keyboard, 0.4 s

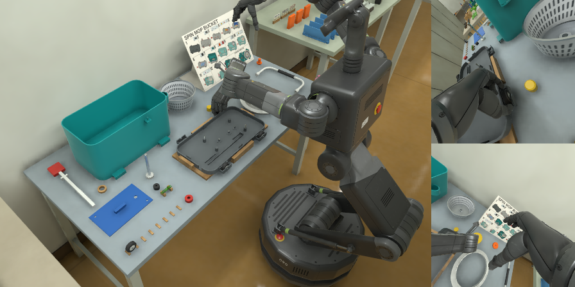R 126 721 1434, 0 100 0, -75 0 66, 96, tips 15 -12 123, 21 106 124, 4 106 125, -13 107 122, -28 104 102. L 18 1109 1331, 0 100 0, 65 0 76, 29, tips 15 -16 124, 15 -76 125, 7 -43 74, -10 -41 65, -21 -39 59. Base. Camera 1848, 0 71 71, 100 0 0

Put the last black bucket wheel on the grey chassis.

L> a1 r18 s1 z11 thumb 0 8 0 index 0 -9 0 ring 0 1 1
